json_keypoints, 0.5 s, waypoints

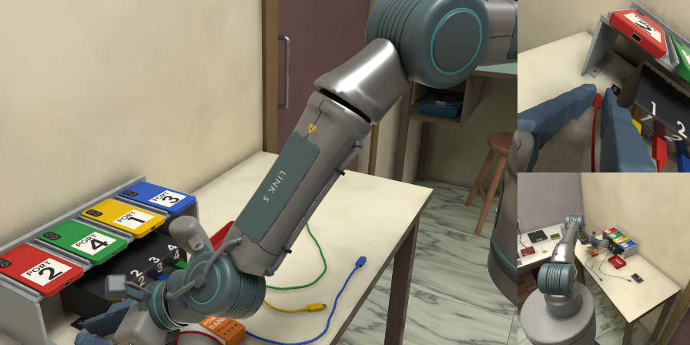R 497 687 19, 79 32 -53, 47 -87 17, 14. Camera -64 947 526, 61 -67 -41, -74 -67 -1
{"arm": {"points": [403.0, 648.7, 82.4, 489.3, 702.0, 16.1, 505.3, 672.3, 21.9]}}

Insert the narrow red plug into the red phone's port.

{"arm": {"points": [403.1, 648.3, 78.5, 491.3, 698.9, 13.3, 504.5, 674.4, 18.2]}}
